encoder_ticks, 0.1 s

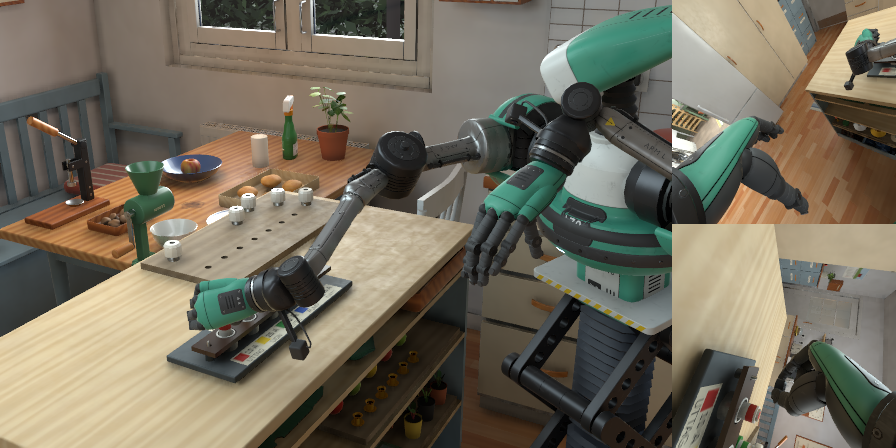R joints 100 8 -122 46 -134 76 -142, 716 -250 94, -1 -85 -53, 100 -4 4, 5, tips 16 31 124, 16 59 125, 7 44 67, -10 41 60, -22 40 54. L joints 108 58 -67 121 80 -98 60, 443 171 298, 0 0 -100, -100 0 0, 96, tips 15 12 123, 21 -106 124, 4 -106 125, -13 -107 122, -28 -104 102. Torso joints 260. Base. Camera 1123 884 747, -47 -80 -38, -86 52 -2
3185,2134,656,2567,529,2908,430,5,16,31,124,16,59,125,7,44,67,-10,41,60,-22,40,54,3282,2706,1283,3428,2955,934,2733,96,15,12,123,21,-106,124,4,-106,125,-13,-107,122,-28,-104,102,260,0,0,2048

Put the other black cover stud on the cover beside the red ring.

3168,2124,650,2549,525,2901,432,0,17,36,123,17,54,123,6,44,67,-11,41,59,-21,40,54,3282,2705,1283,3429,2955,934,2734,96,15,12,123,21,-106,124,4,-106,125,-13,-107,122,-28,-104,102,260,0,0,2048
